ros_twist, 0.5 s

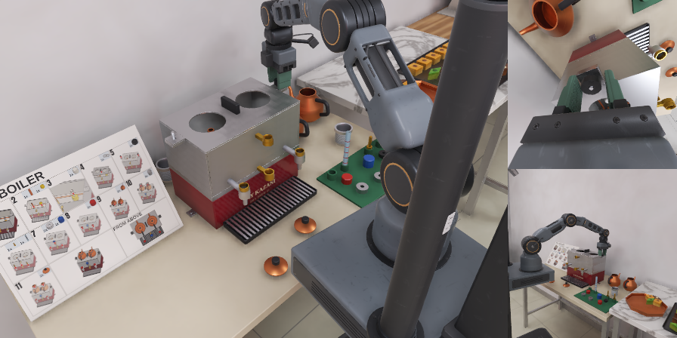R 635 -112 1013, -1 -1 -100, -100 9 0, 39. Base. Camera -268 540 1604, 66 -40 -63, -55 -83 -5

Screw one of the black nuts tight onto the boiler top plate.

twist: {linear: {x: 0.002, y: -0.001, z: -0.001}, angular: {x: 0.02, y: 0.03, z: 2.24}}
gripper: {position: 0.039}
cmd_vel: {linear: {x: 0.000, y: 0.000}, angular: {z: 0.000}}
